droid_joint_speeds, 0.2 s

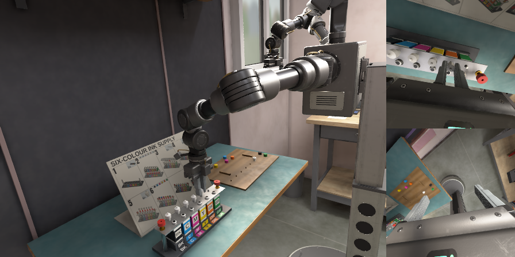R joints 144 38 -125 125 -68 34 -164, 420 -280 431, 0 -1 -100, -42 -91 0, 110. L joints 94 79 -118 97 -66 -2 104, 377 587 124, 0 0 -100, -7 -100 0, 17. Torso joints 910. Base. Camera -133 1209 606, 61 -74 -28, -78 -61 -10

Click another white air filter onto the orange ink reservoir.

[0.01, 0.00, 0.00, 0.01, 0.00, 0.00, 0.01, 0.00, -0.02, 0.00, 0.00, 0.00, 0.03, -0.01, -0.01, 0.93, 0.000, 0.000, 0.000, 0.00]
